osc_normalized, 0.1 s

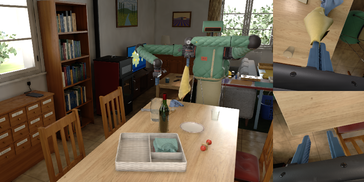R 573 -422 204, 0 0 -100, 100 1 0, 36. L 615 -119 422, 0 -1 -100, -100 0 0, 2. Base. Camera 2655 321 811, -87 -40 -30, -42 91 0

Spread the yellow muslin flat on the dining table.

[-0.001, 0.040, -0.005, 0.000, 0.000, 0.000, 0.35, -0.012, 0.091, -0.004, 0.000, 0.000, 0.000, 1.00, 0.000, 0.000, 0.000]
